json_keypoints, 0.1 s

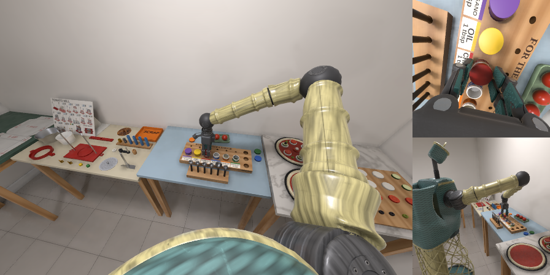R 692 -292 84, 0 0 -100, 82 -57 0, 45. Base. Head -24 41. Camera 127 -35 740, 69 -31 -66, -41 -91 0
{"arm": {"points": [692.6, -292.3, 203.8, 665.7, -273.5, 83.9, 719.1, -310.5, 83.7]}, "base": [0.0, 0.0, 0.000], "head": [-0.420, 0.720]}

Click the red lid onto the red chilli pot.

{"arm": {"points": [692.8, -291.9, 202.1, 670.5, -276.3, 82.1, 714.8, -307.0, 82.0]}, "base": [-0.1, 0.0, 0.000], "head": [-0.419, 0.720]}
